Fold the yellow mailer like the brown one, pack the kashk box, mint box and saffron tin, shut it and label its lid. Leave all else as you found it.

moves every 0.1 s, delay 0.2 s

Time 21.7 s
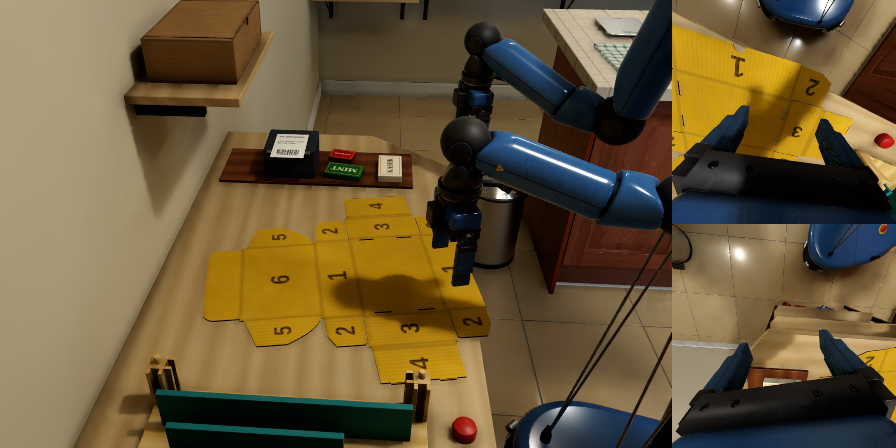C535 R579668570500600500519500402094e640634525 L551668454500600500519500402094e626619427

hold
B502496500
B506486498
B512472496
B518460495
B522452495
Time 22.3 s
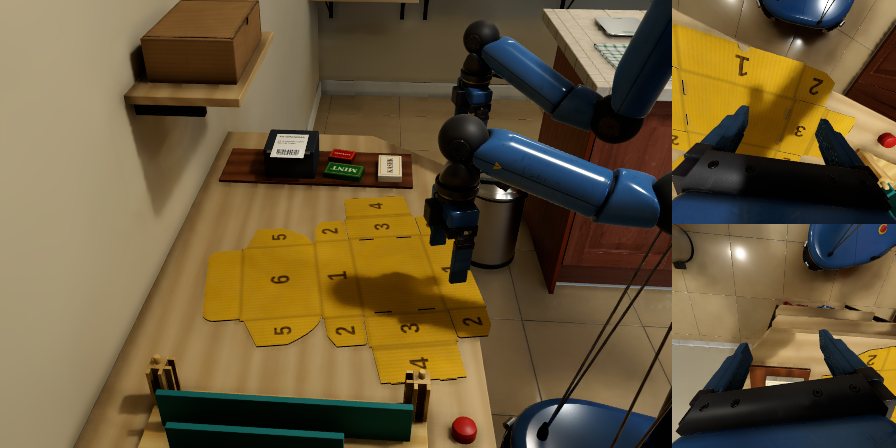C535 R578667573500600501519501402094e639634527 L549667457500600501519501402094e624619429

B523448494
B522449494
B520454495
B516464496
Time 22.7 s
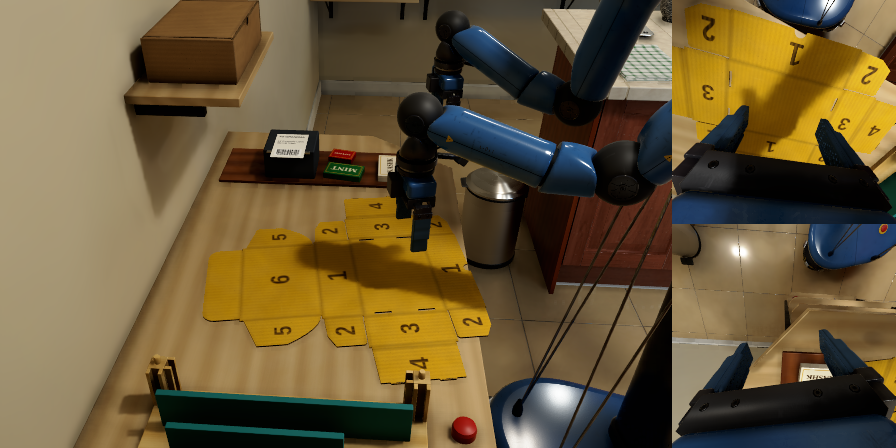C535 R565668596500600500517500401094e627634546 L534668481500600500517500401094e611619448

B510476497
B504489498
hold
hold
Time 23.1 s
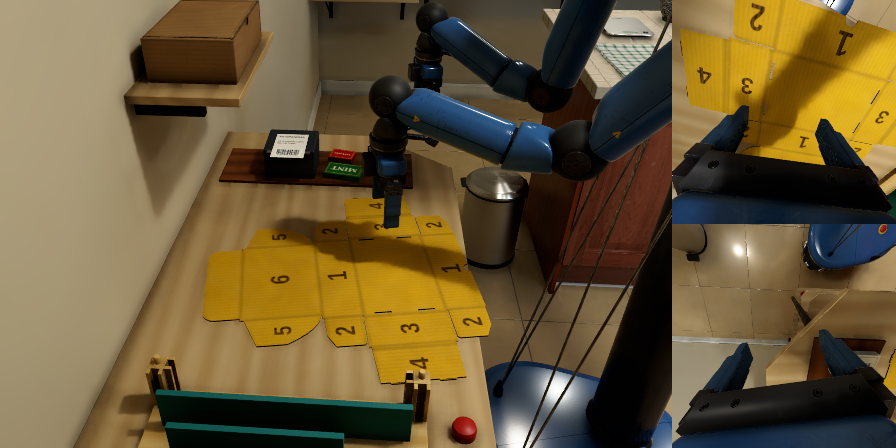C535 R557669611500600500516500401094e618634562 L526668496500600499516499401094e600619465

hold
hold
hold
R497493483502500504466 L508492486500500500466 B500500500
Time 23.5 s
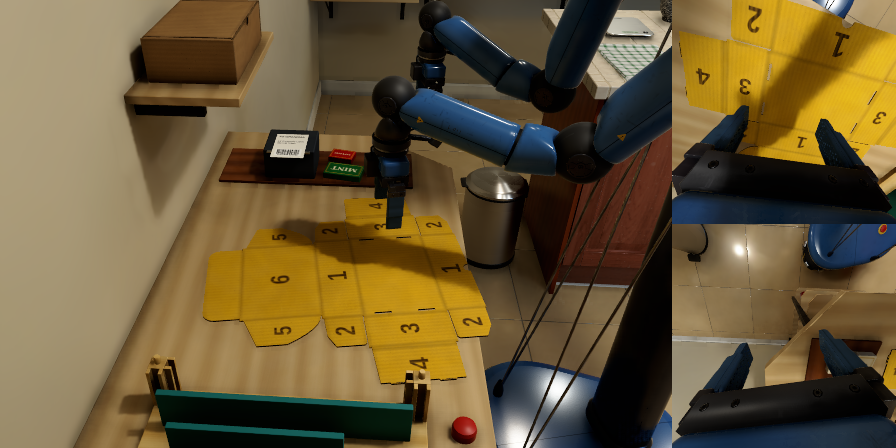C535 R559667609500600500516500401094e618634563 L527668494500600500516500401094e600619465

R496485461504501509500 L520484468501501500500
R498486447503501508500 L528486456
R499491442500501505500 L530493451502501501500
R497497444498501502500 L529498452502501503500
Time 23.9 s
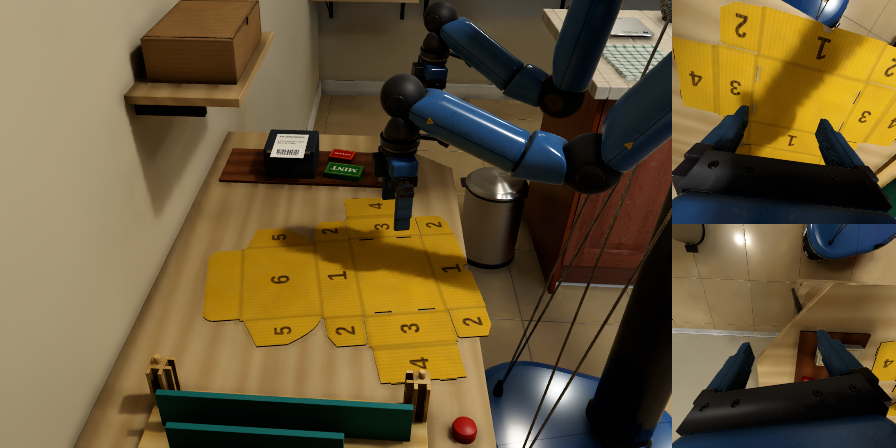C535 R557664599492600504515505401081e623635557 L532664486500600501515501401087e605623461

R495501447496500501500 L527500455502501505500
R494502448495500500500 L526501457501501505500
R494501447496501500500 L527502457500501503500
R495500445496501500500 L527510457500502498500
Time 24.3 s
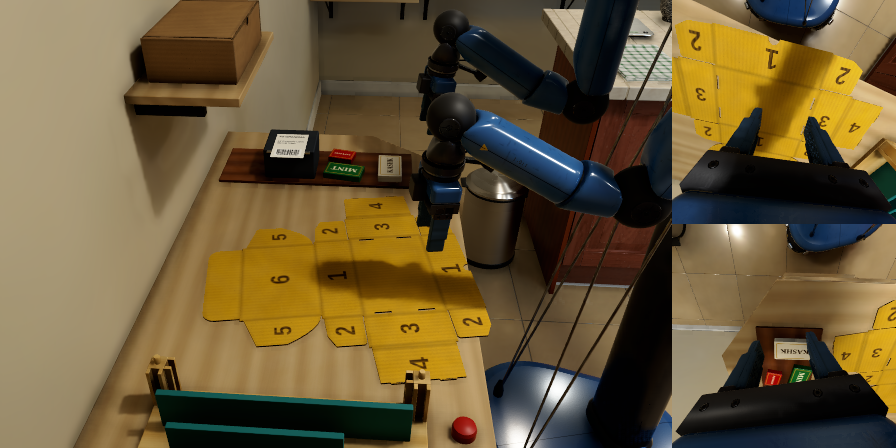C535 R556663573489599501514503401060e632635552 L545663464494600505513506401060e620631451

R496500444495500500500 L525521459500501494500
R495500444496500499500 L519534468500501494500
R494502445496501497500 L512542479501501496500
R495511448497501495500 L507538487
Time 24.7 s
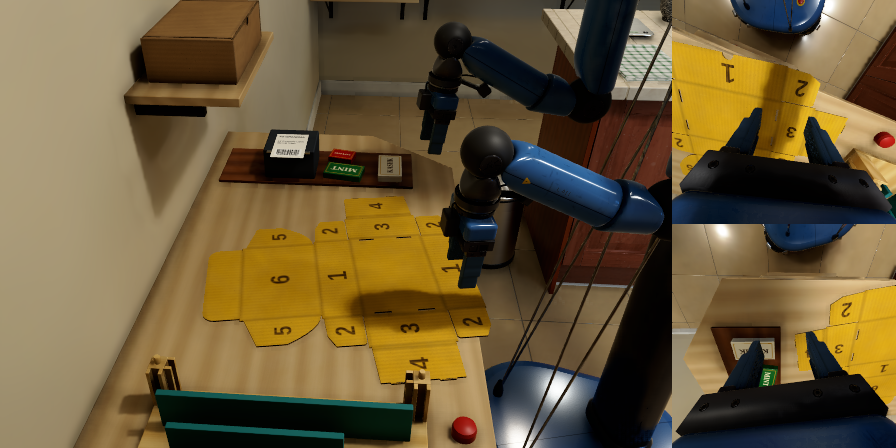C535 R554663549489599496513498401060e634635552 L556669447497600506511506401060e633634446

R495521453498500493500 L505528492500501500500
R496533463499501493500 L503514496
R497542474499501494500 L502504499
R499539483
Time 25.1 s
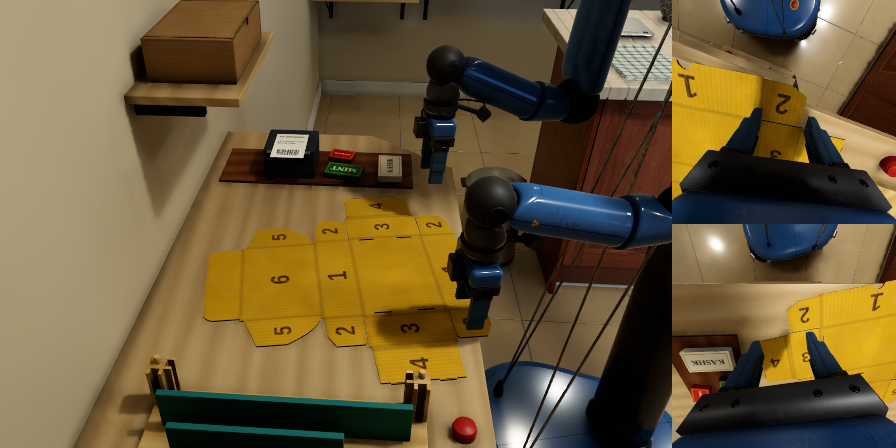C535 R552669527497600494512494401060e628635552 L559684441500600507510507401060e638635445

R499529489
R499516495
hold
R500500500
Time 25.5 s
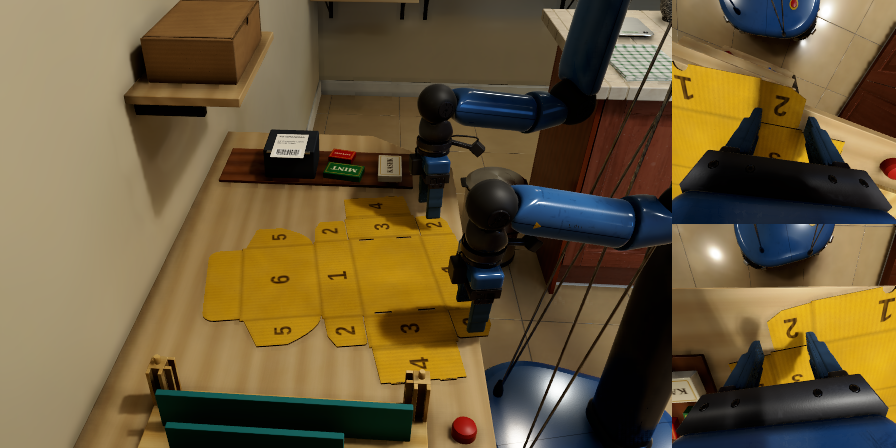C535 R551684520501600493511493401060e626635551 L559684441499600507510507401060e639635445

hold
R500502499 L500501500
R501510498500501500500 L500510499
R503517496 L501518499
R502516497 L501517500
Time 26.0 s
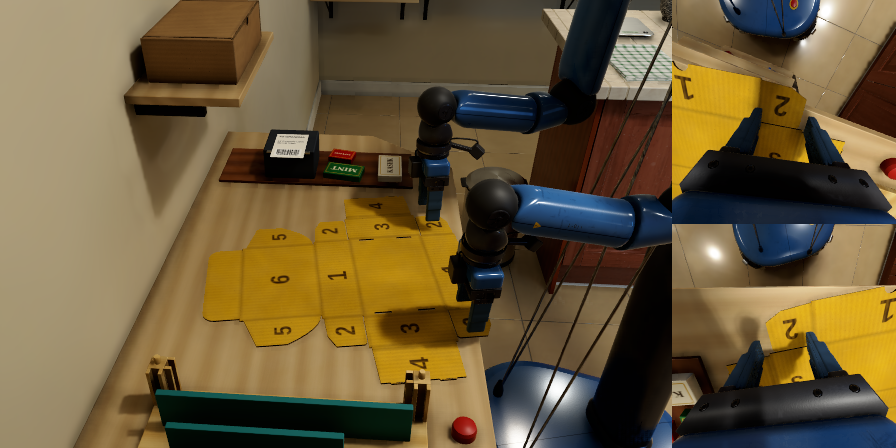C535 R551685520501600493511493401060e626635551 L559685441499600507510507401060e639635445

R500510498 L500510501
R500505498 L499504502
R500503496 L499503504
R500503494 L499503506501500500500
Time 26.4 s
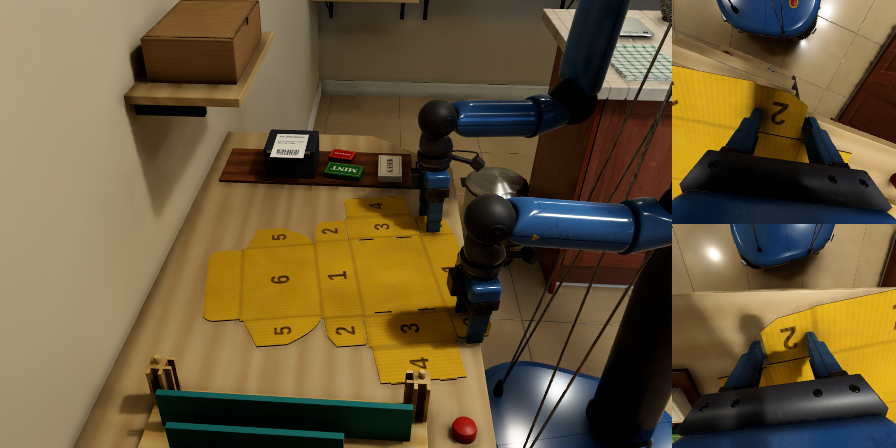C535 R552691519501600493510493401060e626635551 L560691441499600506510506401060e639635445

R500502493 L499502507
R500497494 L499497505
R500492495 L500492504
R500488494 L500488505
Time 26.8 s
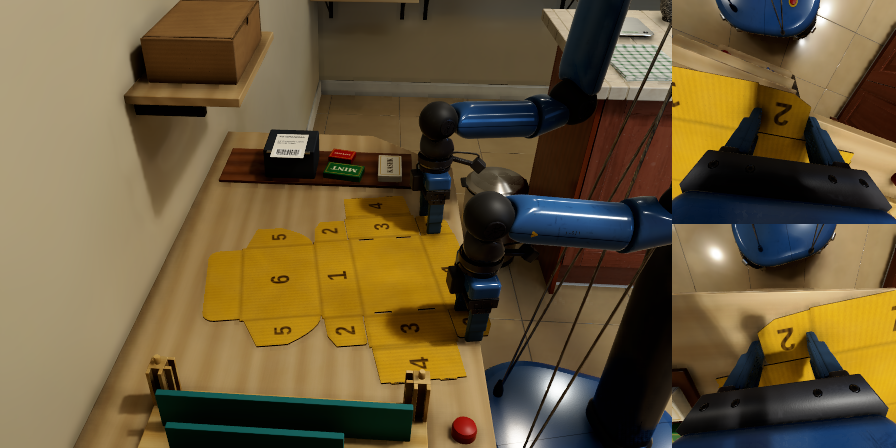C535 R552691518501600495510495401061e626635550 L559691442499600505510505401061e639635445

R501486493498500500495 L500487507502500500495
R501485492 L499486508
R501485491497500500484 L499485509502500500484
R501485490 L499485510503500500500
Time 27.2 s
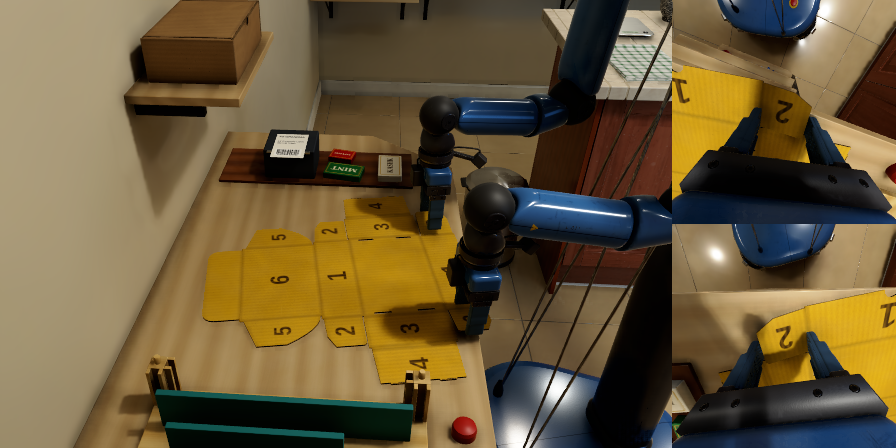C535 R552687517501600495510495401061e625635550 L559687443499600505511505401062e639635445

R501485488496500499478 L499485513505501500481
R501488483493500499500 L499488516507501500500
R501491480491500499492 L498492519509501500492
R502494477489500499500 L498495522511500501500
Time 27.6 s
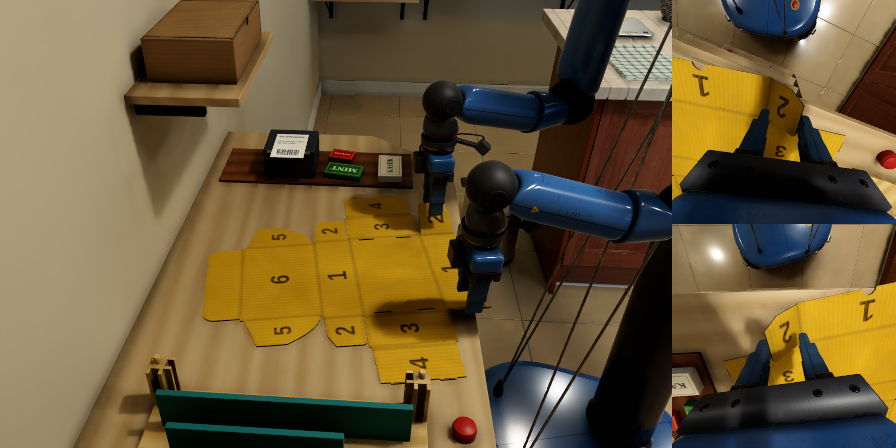C535 R552678515500600494509494401038e624635549 L559678445499600506511506401038e638635445

R502499474489500498500 L498499525511500501500
R502504472490500498500 L498504528510500500500
R502510471491500499500 L497510529509500500500
R502517472492500499500 L497517527509500500500
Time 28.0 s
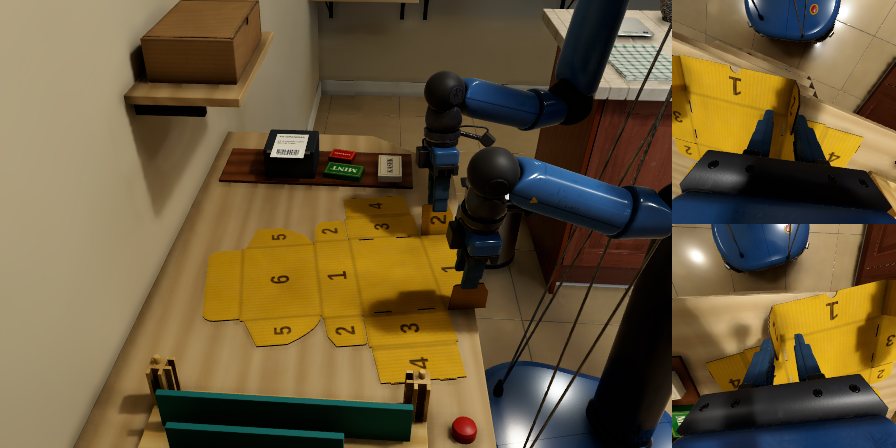C535 R553673506502598482509482402030e622635549 L558673454497598518510518402030e637635446

R501523476493500499500 L498523524508500500500
R500522482493500500500 L498524518507500500500
R500518488494500500500 L498518511505500501500
R501516494 L500516506
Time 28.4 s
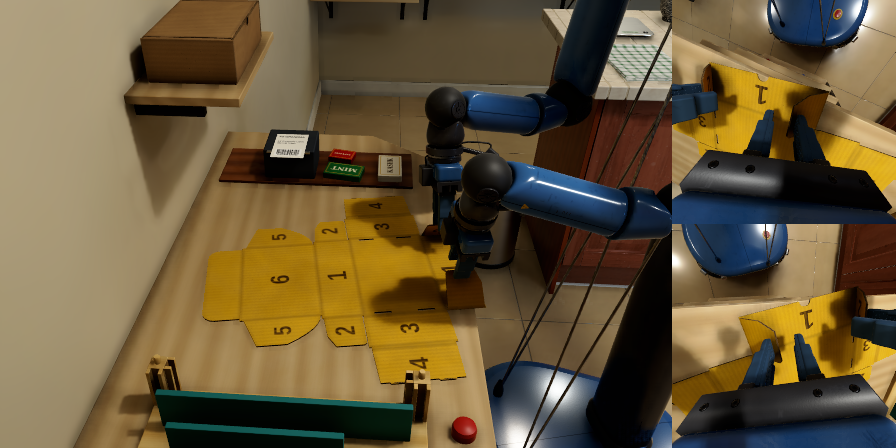C535 R555679494504596471509471405030e622635548 L557679466497595530510530405030e638635446

R502513497 L501513504
R501508499 L501508502
hold
hold
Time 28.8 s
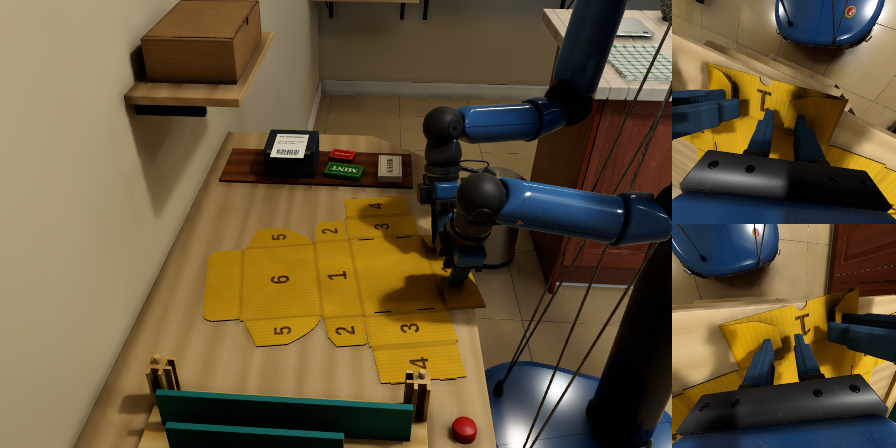C535 R554686491504594466509466406030e623635548 L556686469496594534510534406030e638635446

hold
hold
R502493501503502506500 L501493499496498505500
R503485504507503512500 L503485497492497510500
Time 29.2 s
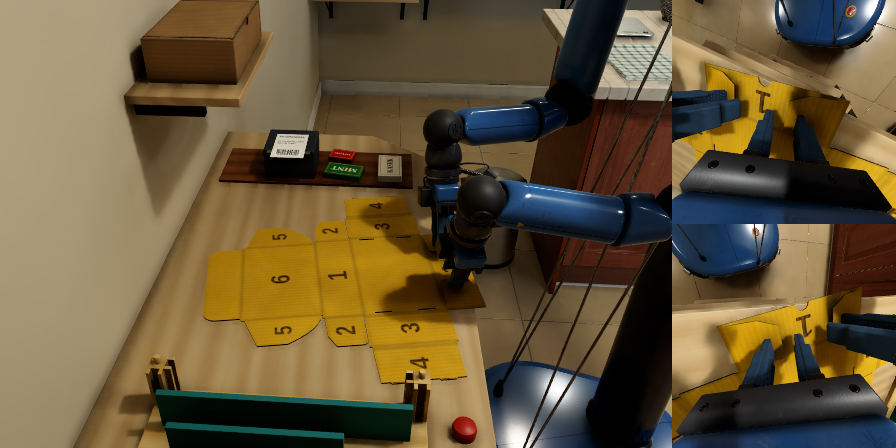C535 R554687491504594466509466406030e623635548 L557687469496594534510534406030e639635446

R503480509508503514500 L505480492490497512500
R503478516507503514500 L506478485490497513500
R502482523507503514500 L507482479490497513500
R501490527508503514500 L506489474489497512500
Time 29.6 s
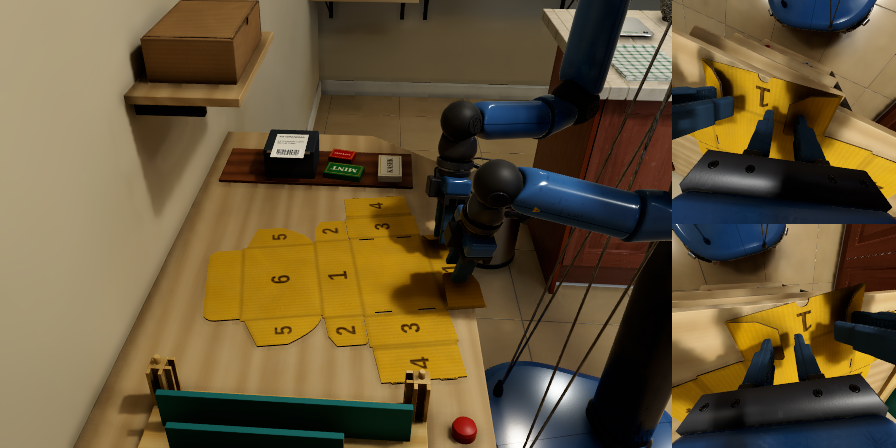C535 R555681493489596474510475404030e628635551 L558681467484596524510525404030e646635446

R500500528510502514500 L505500472488498511500
R500510526511501513492 L505510474487499511492
R500521516508501512500 L503521484489499511500
R500526505505500511500 L501526495493499509500
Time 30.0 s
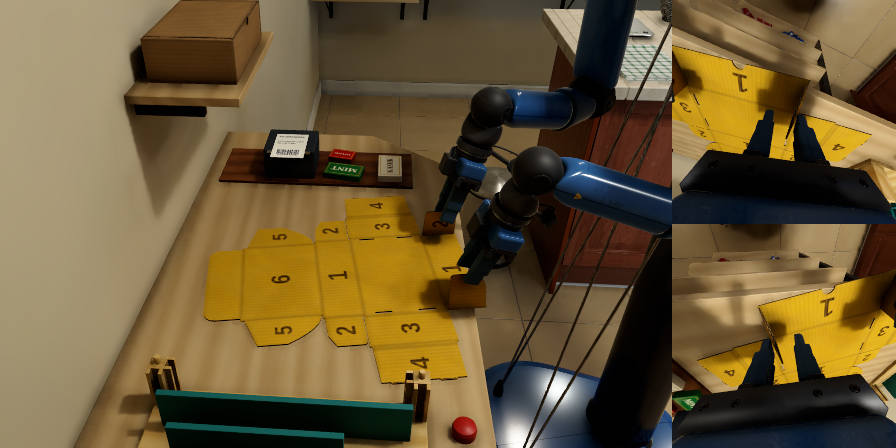C535 R556677504467594487510489401030e639635558 L560676456465594507510511401030e659635445

R500517500 L500518499496500505500
R500506500
R499501500500500500500
R500500500500500500478 L500500501501500500478
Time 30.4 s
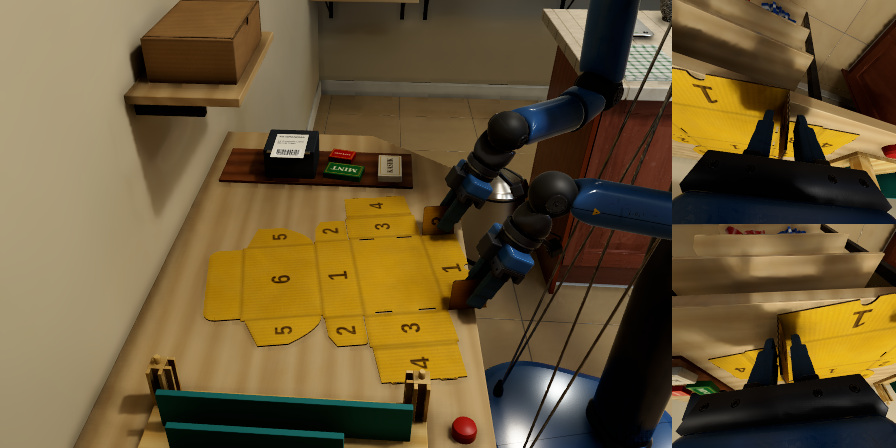C535 R556685508454588495510500401022e643634563 L561685452453588495510500401030e667633443

hold
L501500500500500500500
R500500500
R499500500500500499500 L500500500500500499500
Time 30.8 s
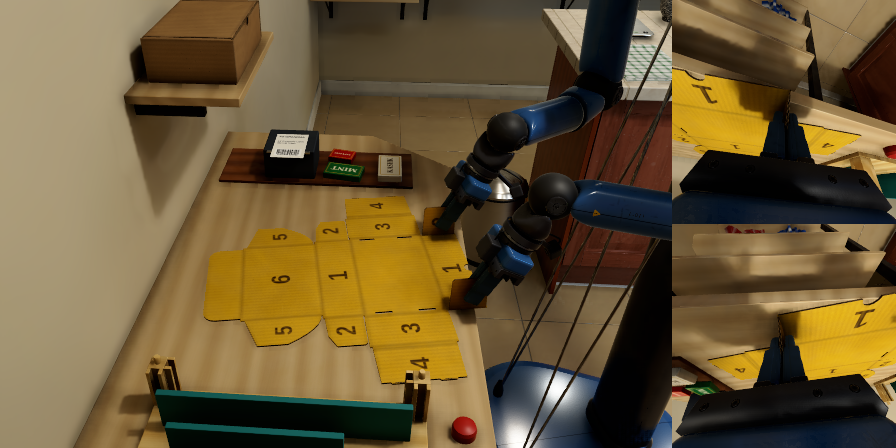C535 R556685508454588495510500401006e644634563 L561685452453588496510500401007e668633443

R497498500501501493500 L497498500500500492500
R496496500502501485500 L496496500501500485500
R494495499502500482500 L495496499502500482500
R494495499502500482500 L494495499502500482500
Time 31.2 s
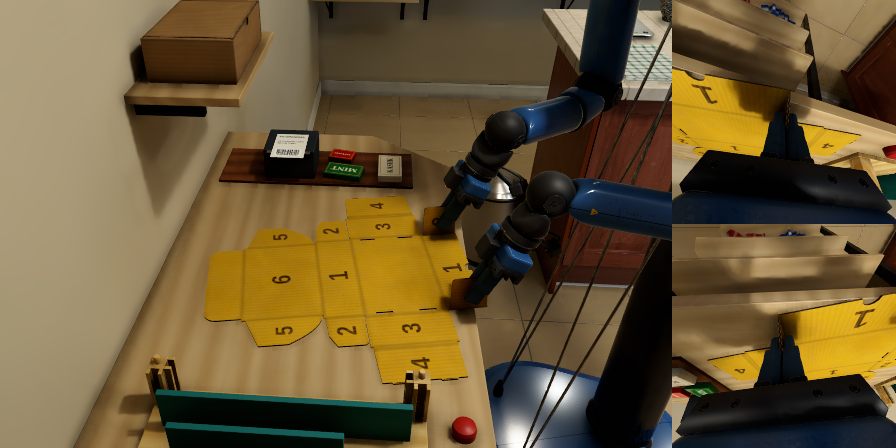C535 R556685508458590495510500400006e642634561 L561685452457590495510500401006e665634444

R495496500502501482500 L495496499502500481500
R495496500502501481500 L495496499502500481500
R494496500502500481500 L495496499502500481500
R494497500502500483512 L495496500502500483512
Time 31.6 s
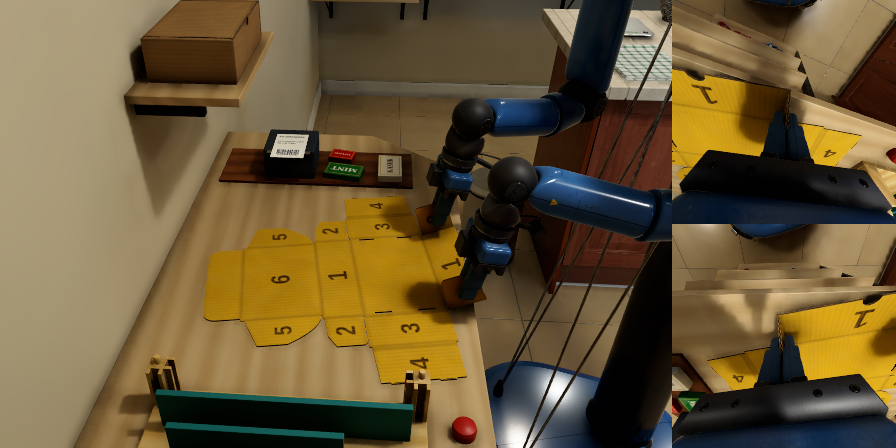C535 R553683508483599498510500400006e630635552 L559683452483599498510500401006e647635446

R496498500501500490500 L497497500501500489500
R499499500 L499499500
hold
R502499500500500500500
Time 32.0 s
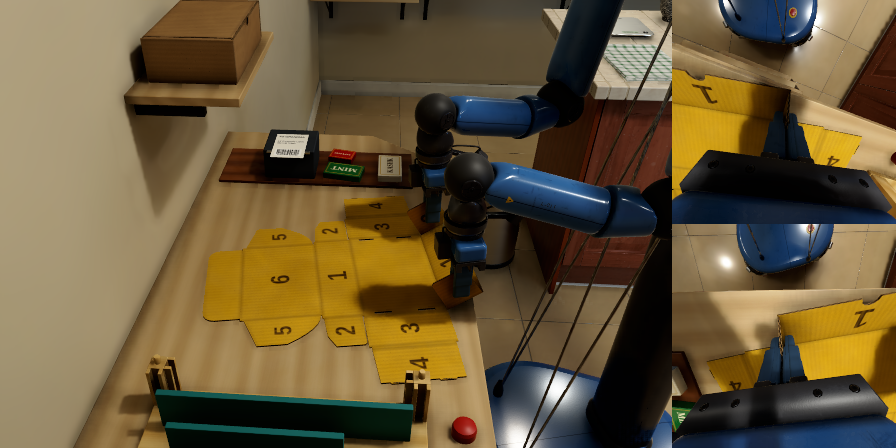C535 R551681508507600500510499401007e617634545 L556681452506600501511500401006e632634447

hold
R496499499 L496499499
R480495498499500501500 L480494498501500501500
R463490499499500502540 L464489494501500502540
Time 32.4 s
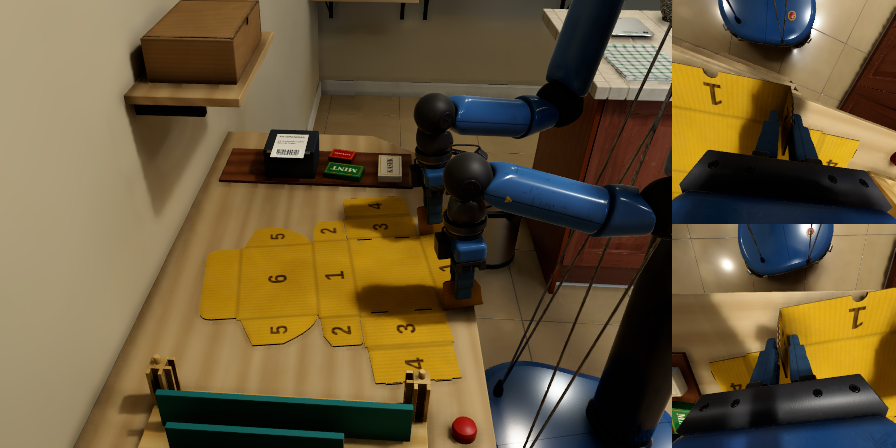C535 R551681508507600500510499401018e617634545 L557681452507600501510500401018e632634447

R459489511498500502540 L461489482502500502540
R462492524498501502540 L468492469502500502527
R471497535498501502540 L479497460502500503500
R480502543498500502540 L489502455
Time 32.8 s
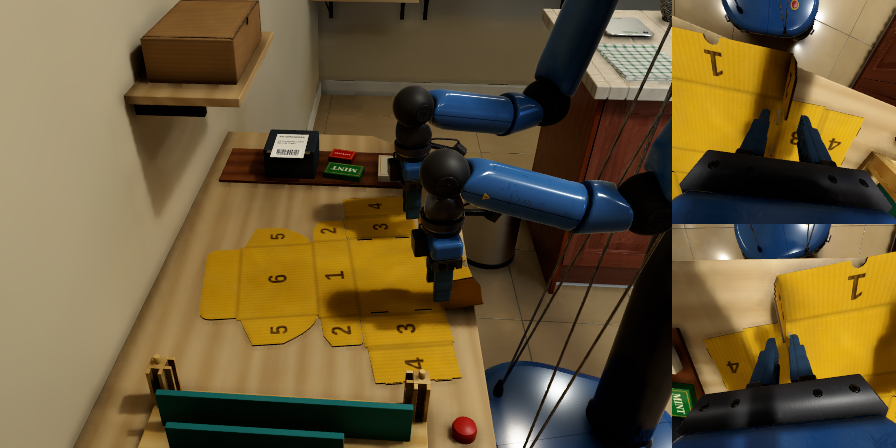C535 R538678509505600498510498401018e608632542 L544677448505600503510502401047e620631446

R486509544498500502532 L494509454501500502500
R488516541498500502500 L495516457501500503500
R490517532499500502500 L496517466501500503500
R493514523 L497514476
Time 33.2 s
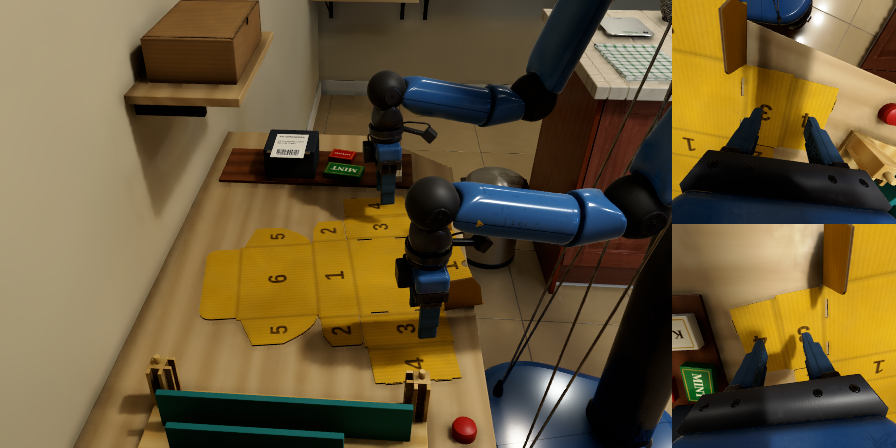C535 R527679527503600494509494401057e603631547 L537679428502600506510505401060e614629440

R497508512500500501500 L499507488
R499502503 L500502497
hold
hold
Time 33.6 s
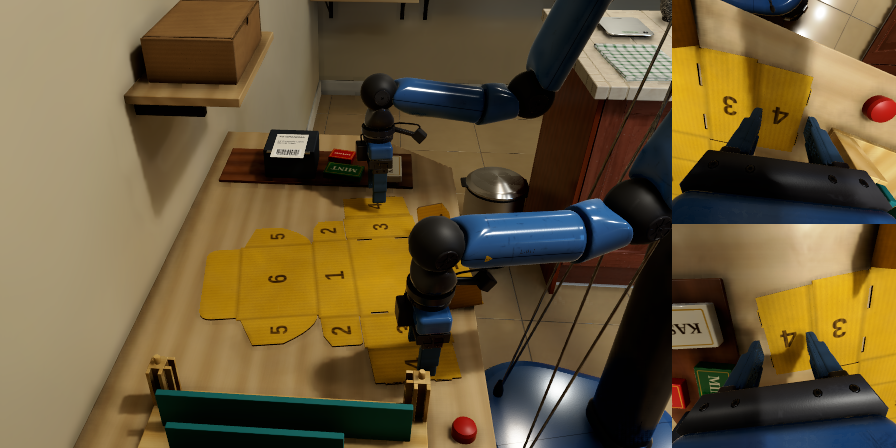C535 R524685537501600493510493401060e603631550 L536685417500600507510507401060e613628436

hold
hold
hold
R499510499 L497509500
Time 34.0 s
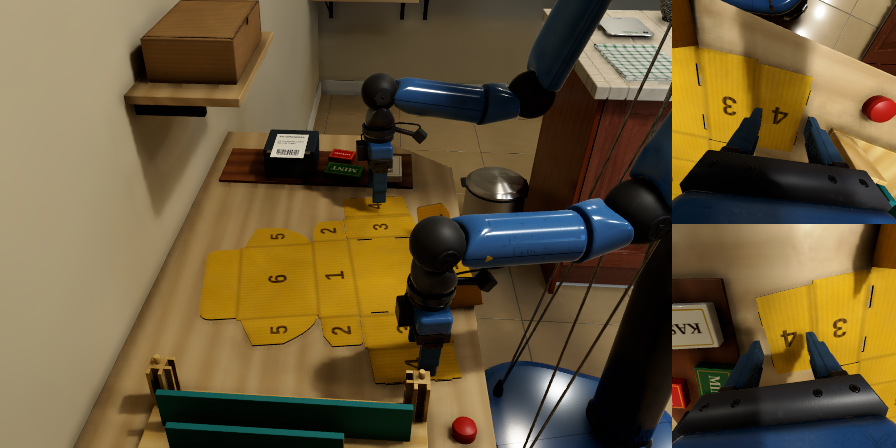C535 R524685537501600493510493401060e603631550 L536685417499600507510507401060e613628436

R499518499500501500500 L495518500
R499516499 L496516500501501500500
R500510499 L498510501
R501505497 L500505502
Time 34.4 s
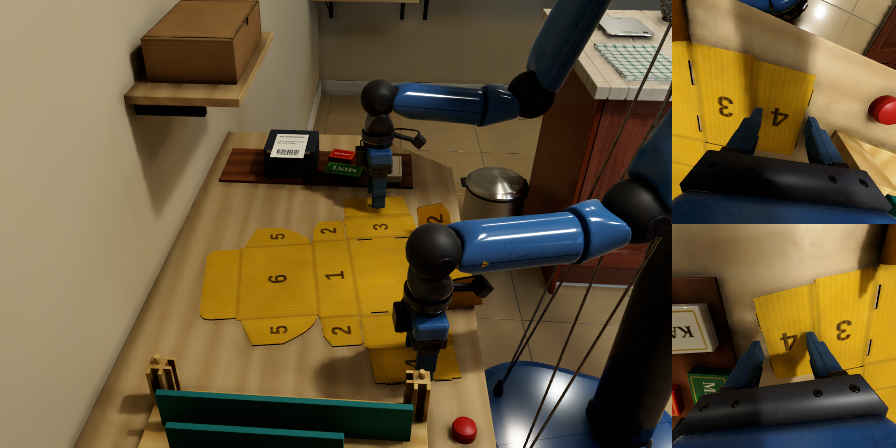C535 R524689537501600493509493401060e603631550 L535689417499600507510507401060e612627436

R501503496 L500503504
R501503494 L499503506
R501502493 L499502507
R501498493 L499497506501500500500
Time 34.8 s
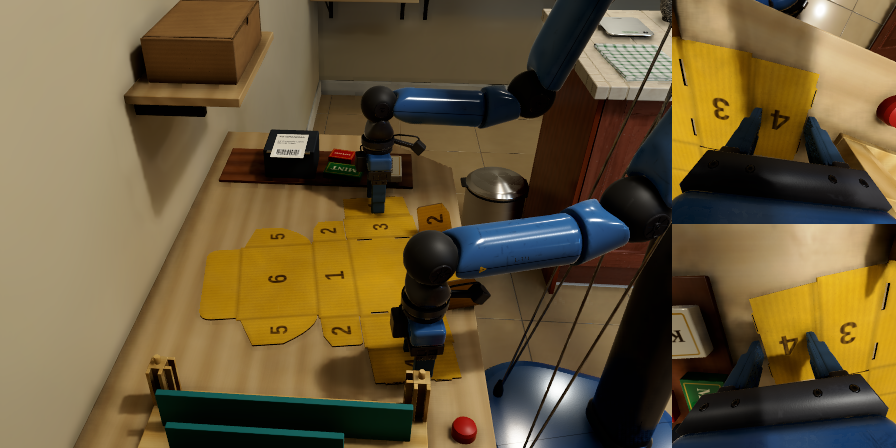C535 R524691537500600494509494401061e603631549 L535691418499600506509506401060e611627436

R501492494 L500492505
R501487493500500500500 L500488507500500500500
R502486492502500500488 L501486509498500500489
R501485491502500500500 L501485509497500500500
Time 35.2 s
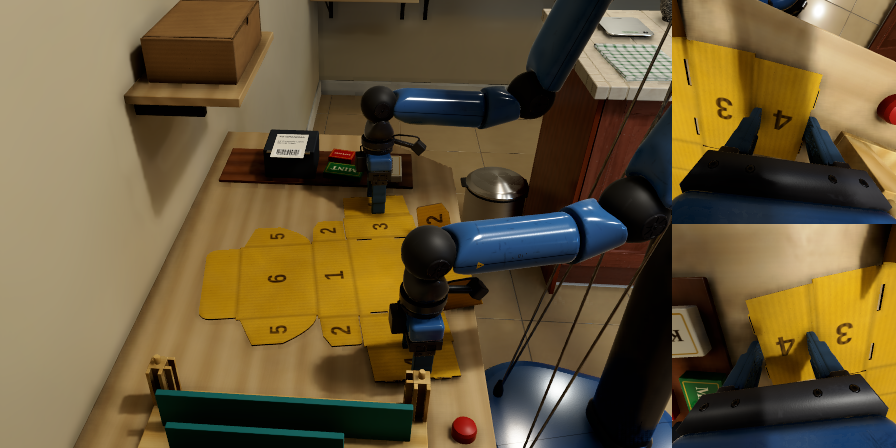C535 R524690536500600495509495401062e603631549 L534689418500600505510505401061e612627436

R501484491502500500478 L501485509498500500479
R501484490 L500485511
R501483488498500500471 L499484512501501500471
R502487481496499499500 L498488519504501499500
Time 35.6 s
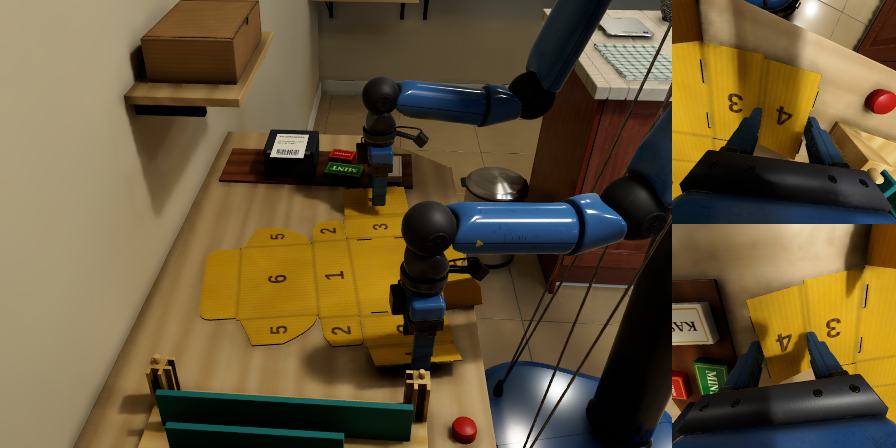C535 R524683534500600501508501400061e602631547 L534682420499600499510499400061e612628438

R502493477494499499496 L498494523507500499496
R502497476491500498500 L498497524509500500500
R502499474489500498500 L498500524511500501500
R502502476489500499500 L498503523511500501500
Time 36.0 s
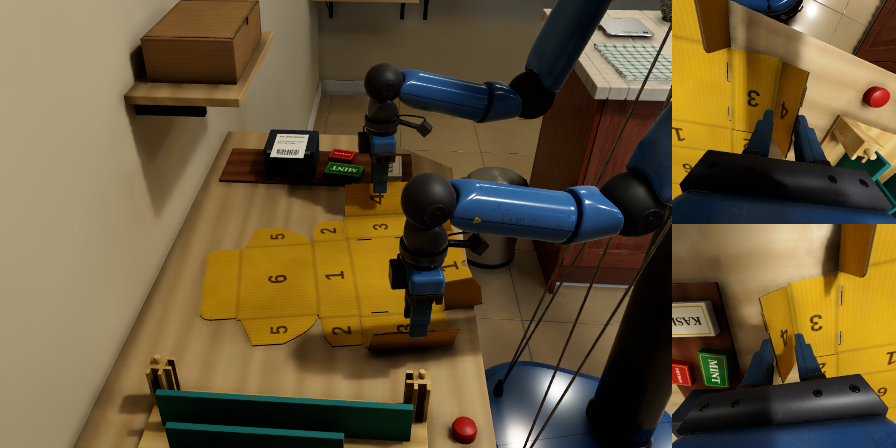C535 R525675529499600499509499400031e601630546 L534674426499600501510501400031e611627439

R499503480490500499500 L496503519510500500500
R488495487 L486495511
R474487492499500500500 L473487504501500500500
R461492493502500500500 L460492501498500500500
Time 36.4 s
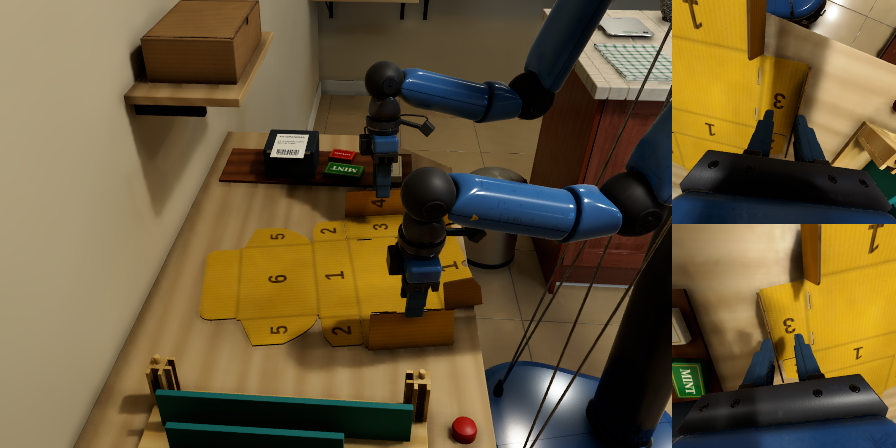C535 R526673519501599485508485402030e601630545 L533673435498599515509515402030e611627440

R456505492504500500530 L455504500497500500530
R461519494504500501500 L461519499496500500500
R470529496504500501500 L470530498495500500500
R482530498504500501500 L482530498496500500500
